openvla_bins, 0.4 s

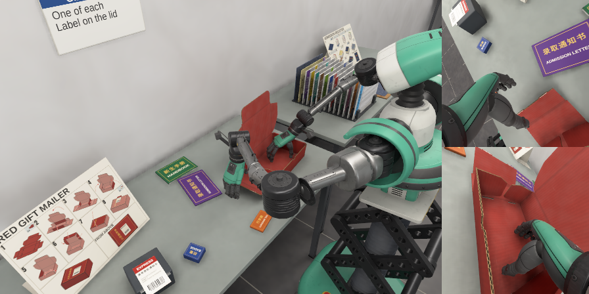R 288 51 1457, 4 81 59, -98 15 -15, 84, tips 15 -3 124, 21 95 126, 4 96 125, -13 96 121, -27 94 107. L 69 138 1190, 40 47 79, 57 -80 19, 87, tips 15 4 125, 21 -97 125, 4 -100 125, -12 -99 122, -28 -101 104. Base. Camera 930, -6 -81 -59

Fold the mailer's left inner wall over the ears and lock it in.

128 128 128 128 128 128 183 129 128 128 128 128 128 128 128 128 128 128 128 128 128 128 130 131 134 140 135 118 196 128 123 128 128 133 128 128 134 128 128 134 128 129 134 132 128 128 128
